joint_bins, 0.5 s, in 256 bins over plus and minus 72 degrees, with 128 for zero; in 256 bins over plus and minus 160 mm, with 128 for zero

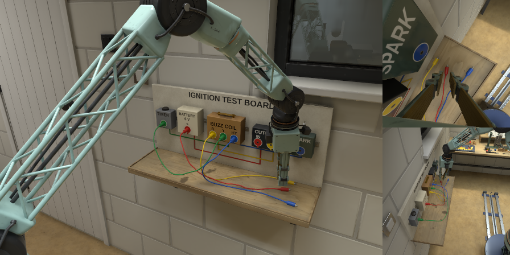R joints 30 42 90 10 39 30, 832 -421 68, 19 1 -98, -90 -39 -18, 24. Torso joints 83. Camera -186 -646 706, 79 47 -39, 50 -86 -3

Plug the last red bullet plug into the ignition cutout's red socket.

128 130 128 128 127 128 34 128
